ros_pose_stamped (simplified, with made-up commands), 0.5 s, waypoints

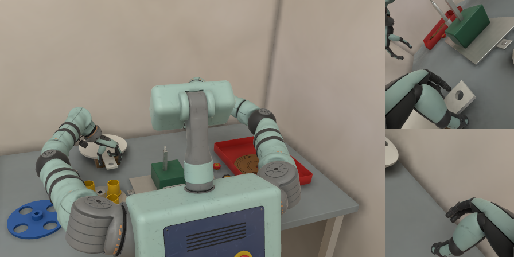R 752 -199 120, 0 1 -100, 100 4 0, 52, tips 13 7 104, 20 71 105, 5 72 105. L 671 105 39, 0 0 -100, -2 100 0, 36, tips 13 -6 104, 12 -72 105, 6 -37 62. Base. Camera -561 295 812, 82 -34 -45, -36 -93 5
right_pose: {position: {x: 0.7517, y: -0.1992, z: 0.1204}, orientation: {x: -0.692, y: -0.722, z: 0.000, w: 0.003}}
right_gripper: {position: 0.0519}
right_thumb: {thumb_x: 0.0128, thumb_y: 0.0071, thumb_z: 0.1045}
right_index: {index_x: 0.0205, index_y: 0.0711, index_z: 0.1051}
right_middle: {middle_x: 0.0051, middle_y: 0.0720, middle_z: 0.1050}
left_pose: {position: {x: 0.6708, y: 0.1046, z: 0.0391}, orientation: {x: 0.011, y: -1.000, z: -0.002, w: 0.002}}
left_gripper: {position: 0.0361}
left_thumb: {thumb_x: 0.0129, thumb_y: -0.0061, thumb_z: 0.1043}
left_index: {index_x: 0.0123, index_y: -0.0724, index_z: 0.1052}
left_middle: {middle_x: 0.0055, middle_y: -0.0370, middle_z: 0.0619}
base: {forward: 0.0000, left: 0.0000, turn_left: 0.000}

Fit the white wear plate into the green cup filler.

right_pose: {position: {x: 0.7517, y: -0.1990, z: 0.1203}, orientation: {x: -0.692, y: -0.722, z: 0.000, w: 0.003}}
right_thumb: {thumb_x: 0.0126, thumb_y: 0.0065, thumb_z: 0.1045}
right_index: {index_x: 0.0204, index_y: 0.0721, index_z: 0.1051}
right_middle: {middle_x: 0.0053, middle_y: 0.0722, middle_z: 0.1050}
left_pose: {position: {x: 0.6701, y: 0.1043, z: 0.0391}, orientation: {x: 0.011, y: -1.000, z: -0.002, w: 0.002}}
left_gripper: {position: 0.0264}
left_thumb: {thumb_x: 0.0129, thumb_y: -0.0130, thumb_z: 0.1043}
left_index: {index_x: 0.0130, index_y: -0.0649, index_z: 0.1052}
left_middle: {middle_x: 0.0055, middle_y: -0.0368, middle_z: 0.0614}
base: {forward: 0.0000, left: 0.0002, turn_left: 0.000}
